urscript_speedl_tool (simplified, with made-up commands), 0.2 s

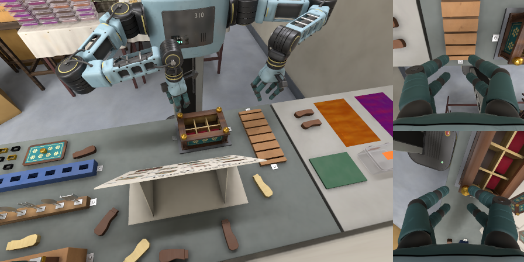R -77 551 518, 1 100 2, 50 2 -87, 31, tips 18 -23 131, 19 24 131, -19 24 131, -19 -24 131. L 268 526 542, 1 100 -3, -99 0 -17, 31, tips 19 24 131, 19 -23 131, -19 -24 132, -19 23 131. Base. Camera 691, 0 82 57, 100 1 0

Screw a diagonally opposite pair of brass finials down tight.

right: speedl(in_tool([0.003, 0.002, 0.000, 0.03, 0.05, -1.95]), a=5)
right: rq_move(184)
right: set_thumb([0.000, 0.000, 0.000])
right: set_index([0.000, 0.000, 0.000])
right: set_middle([0.000, 0.000, 0.000])
right: set_ring([0.000, 0.000, 0.000])
left: speedl(in_tool([0.045, 0.115, 0.023, -0.02, 0.05, -1.90]), a=5)
left: rq_move(184)
left: set_thumb([0.000, 0.000, 0.000])
left: set_index([0.000, 0.000, 0.000])
left: set_middle([0.000, 0.000, 0.000])
left: set_ring([0.000, 0.000, 0.000])
set_base([0.000, 0.000, 0.00])
